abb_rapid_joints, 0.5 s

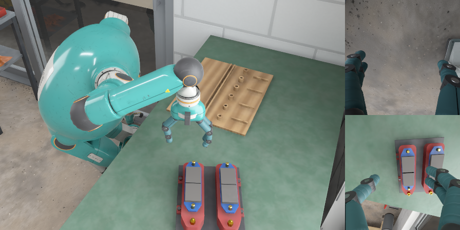R joints 97 135 -43 92 121 -115 7, 299 -547 1061, 2 2 -100, 99 -16 1, 84, tips 0 -51 146, 12 50 147, -12 50 147. L joints 11 37 -45 65 -164 26 -46, 85 354 217, 0 1 -100, 0 -100 -1, 126, tips 0 75 145, 12 -74 147, -12 -74 147. Torso joints 311. Base. Camera 191 -1252 1812, 7 73 -68, 100 -10 0
T_ROB_R: MoveAbsJ [96.9,135.2,-43.3,92.5,120.6,-114.7,7.4], vmax, fine, tool0;
T_ROB_R: g_MoveTo 84.2;
T_ROB_R: Set_thumb [0.0,-51.4,145.5];
T_ROB_R: Set_index [11.5,49.8,146.9];
T_ROB_R: Set_middle [-11.5,50.0,146.7];
T_ROB_L: MoveAbsJ [11.3,37.2,-45.4,65.1,-163.9,26.0,-46.2], vmax, fine, tool0;
T_ROB_L: g_MoveTo 126.1;
T_ROB_L: Set_thumb [0.0,75.1,145.4];
T_ROB_L: Set_index [11.5,-74.1,146.5];
T_ROB_L: Set_middle [-11.5,-74.1,146.5];
Set_torso [310.9];
Set_base [0.0,0.0,0.0];

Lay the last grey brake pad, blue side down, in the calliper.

T_ROB_R: MoveAbsJ [81.7,140.0,-30.7,87.7,128.5,-115.2,5.8], vmax, fine, tool0;
T_ROB_R: g_MoveTo 84.8;
T_ROB_R: Set_thumb [0.0,-51.6,145.5];
T_ROB_R: Set_index [11.5,50.2,146.9];
T_ROB_R: Set_middle [-11.5,50.4,146.7];
T_ROB_L: MoveAbsJ [11.2,37.3,-45.2,65.5,-164.0,26.3,-46.1], vmax, fine, tool0;
Set_torso [309.8];
Set_base [0.0,-0.1,0.0];
